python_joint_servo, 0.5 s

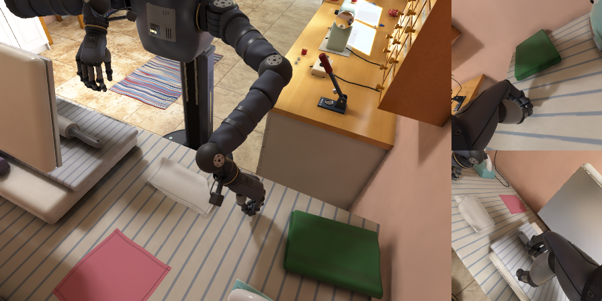R joints 96 23 -78 119 65 -90 75, 450 20 232, 0 0 -100, 94 35 0, 40, tips 15 19 124, 21 74 125, 4 75 126, -13 75 122, -28 77 109. L joints 85 56 -102 68 62 -96 130, 540 552 33, 3 3 -100, 41 -91 -2, 0, tips 15 -44 124, 21 -54 126, 4 -50 125, -13 -51 122, -28 -53 109. Torso joints 656. Camera 956 652 723, -63 -27 -73, -44 90 4
right.servo_j([1.671, 0.400, -1.365, 2.083, 1.143, -1.573, 1.302])
right.gripper.move(0.040)
right.move_thumb(0.015, 0.019, 0.124)
right.move_index(0.021, 0.074, 0.125)
right.move_middle(0.004, 0.075, 0.126)
right.move_ring(-0.013, 0.075, 0.122)
right.move_little(-0.028, 0.077, 0.109)
left.servo_j([1.477, 0.977, -1.785, 1.195, 1.088, -1.675, 2.274])
left.gripper.move(0.000)
left.move_thumb(0.015, -0.044, 0.124)
left.move_index(0.021, -0.054, 0.126)
left.move_middle(0.004, -0.050, 0.125)
left.move_ring(-0.013, -0.051, 0.122)
left.move_little(-0.028, -0.053, 0.109)
torso.move(0.656)

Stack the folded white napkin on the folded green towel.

right.move_middle(0.004, 0.075, 0.125)
left.servo_j([1.497, 0.983, -1.749, 1.297, 1.130, -1.791, 2.367])
left.gripper.move(0.042)
left.move_thumb(0.015, -0.016, 0.124)
left.move_index(0.021, -0.077, 0.125)
left.move_middle(0.004, -0.073, 0.125)
left.move_ring(-0.013, -0.077, 0.122)
left.move_little(-0.030, -0.078, 0.110)
